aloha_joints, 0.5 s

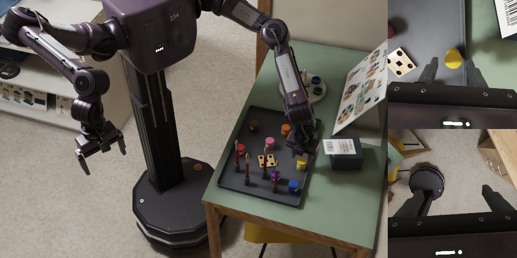R joints -10 132 8 106 -71 37 119, 425 -420 429, 0 0 -100, 0 -100 0, 110. L joints 80 18 -125 46 -61 14 -121, 585 262 73, -5 12 -99, 91 41 0, 52. Torso joints 915. Base. Camera 1310 -626 1447, -59 35 -73, 57 82 -8
[1.400, 0.306, -2.187, 0.799, -1.059, 0.248, -2.106, 0.47, -0.180, 2.296, 0.133, 1.846, -1.242, 0.650, 2.076, 1.00, 0.915, 0.000, 0.000, 0.000]

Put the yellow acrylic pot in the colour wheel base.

[1.333, 0.247, -2.215, 0.670, -1.021, 0.289, -2.132, 0.47, -0.181, 2.296, 0.134, 1.845, -1.242, 0.651, 2.076, 1.00, 0.915, 0.000, 0.000, 0.000]
